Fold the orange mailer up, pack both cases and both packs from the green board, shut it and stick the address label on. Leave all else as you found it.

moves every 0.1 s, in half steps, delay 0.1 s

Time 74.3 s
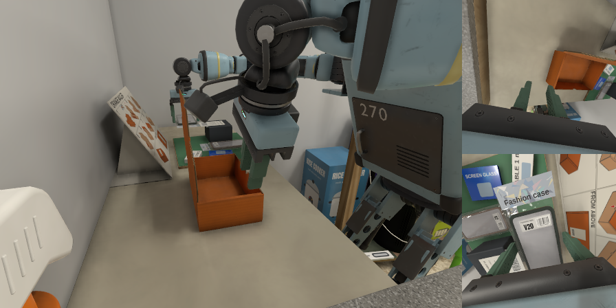C522 R450568495499600500404499473089e525512513 L504549335491594533477466591031e582497291

R568498403499502502500
R573500395
R573502395
R573502395e495496492
R572502392497502501500e489494483
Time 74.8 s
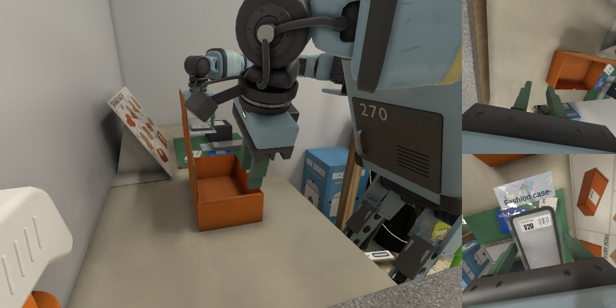C522 R468567469498600500404498474089e528511519 L504549335491594533477466591031e582497291

R566500390e480494468
R557500387500500500500e472496451
R541502379500500500500e463498428
R527504374e461498413
R518506373e463500400
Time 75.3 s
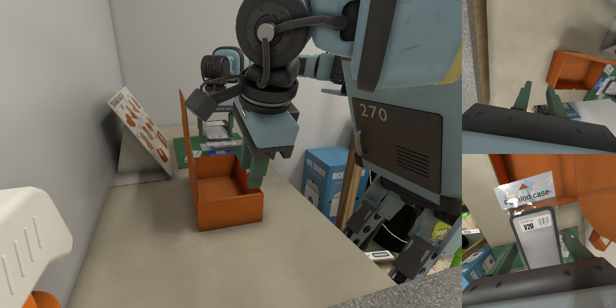C522 R485567439497600500403497475089e522510508 L504549335491594533477466591031e582497291

R515504374e469500394
R516506377e478502395
R514510383e485504398
R508520407
R501530436
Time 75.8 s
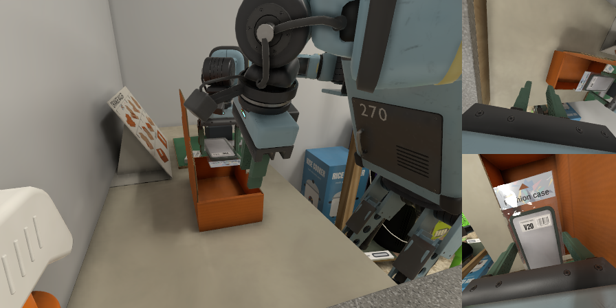C522 R489569406497600500403497475089e515510479 L504549335491594533477466591031e582497291

R497518467499500502500
R499508490
hold
hold
R498554499
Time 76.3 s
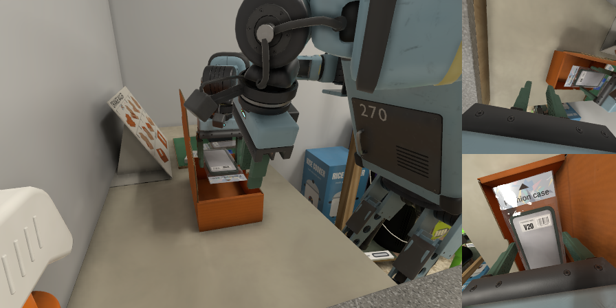C522 R489573397497600500403497475089e514513470 L504549335491594533477466591031e582497291

R497604498500502500500
R498608499500502500500e503552492
R497576501e503534495
R502550501e502524497
R502532501e502516497
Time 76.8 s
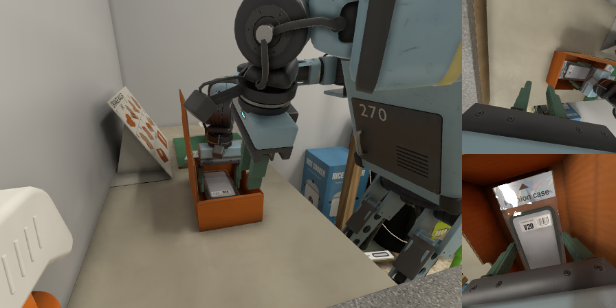C522 R489593396497600499403497476089e515523469 L504549335491594533477466591031e582497291

R500516500
hold
hold
hold
R500498500500500500511
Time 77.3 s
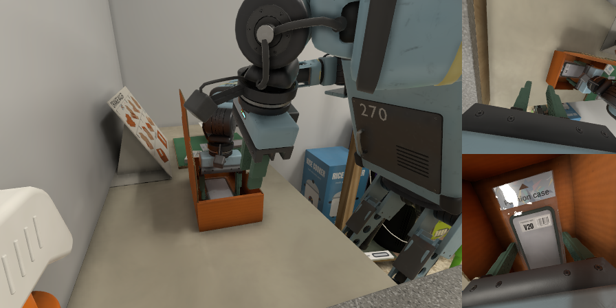C522 R489597396497600499403496476089e515525468 L504549335491594533477466591031e582497291

hold
R499500502
hold
R500492500
R500448500
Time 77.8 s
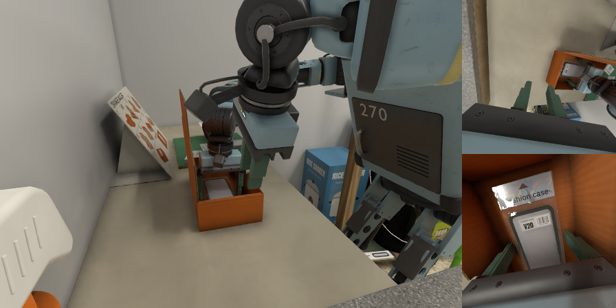C522 R489597397497600499403496476100e515525468 L504549335491594533477466591031e582497291

R500402500
R499380502e497436512
R500386512500502500500e500438519
R493416551498512499500e501456550
R489454591499522497500e505476584
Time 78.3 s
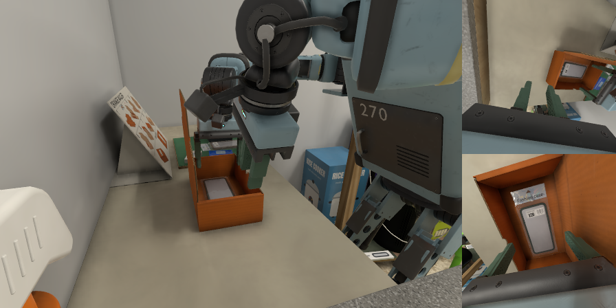C522 R489571399496600499403496477100e514513472 L504549334491594533477466591031e582497291

R487484616501526498500e511490600
R485494622500528500500e519496603
R485500622501528498500e526500603
R488502621501528498500e533502600
R498504620501536498500e540504597
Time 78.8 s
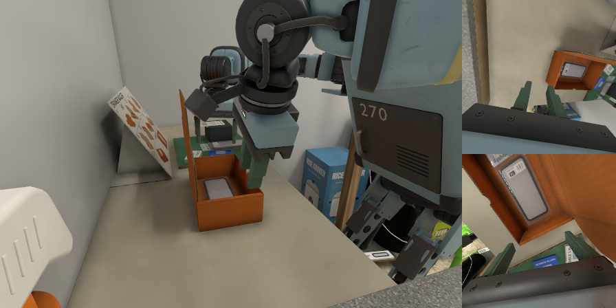C522 R485568430497600499400497502100e518510498 L504549335491594533477466591031e582497291

R511502619500546500500e548502598
R533504614499558497500
R551506609499568497500
R557504606499572497500
R557506606499574497500
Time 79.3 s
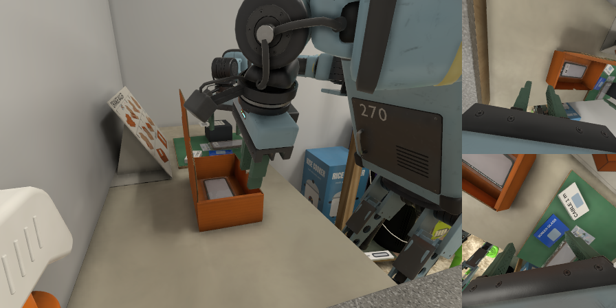C522 R493569461498600500415498552100e533511525 L504549335491594533477466591031e582497291

R556506608501574498500
R556508608501572498500
R547510607499564497500
R533512603499550497500
R512516584501530498500
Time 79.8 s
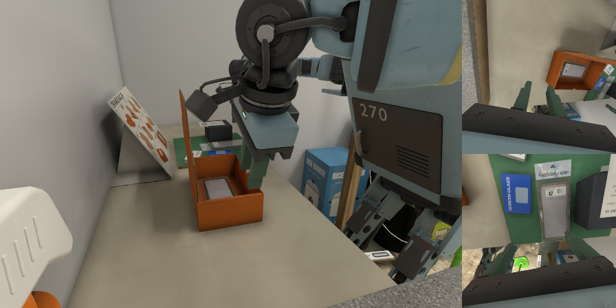C522 R507571491499600500464500593100e558515546 L504549335491594533477466591031e582497291

R496516562
R491510532
hold
hold
hold
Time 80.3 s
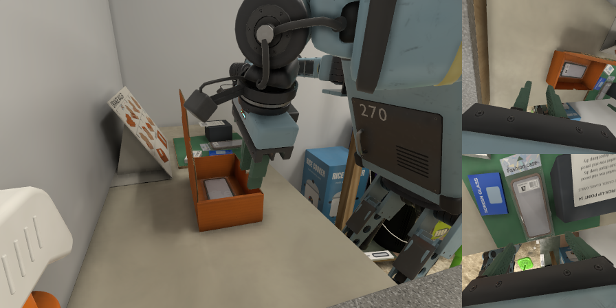C522 R507574502500600500472500596100e567516550 L504549335491594533477466591031e582497291

R499548502
R498592503
R498592503
R499568502
R500546500
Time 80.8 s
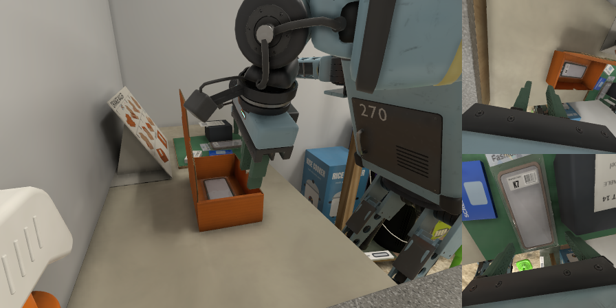C522 R506590502500600500472500596100e565517549 L504549335491594533477466591031e582497291

R500530500500500500500
R500514500
R500504500
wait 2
R500500500500500500497
hold
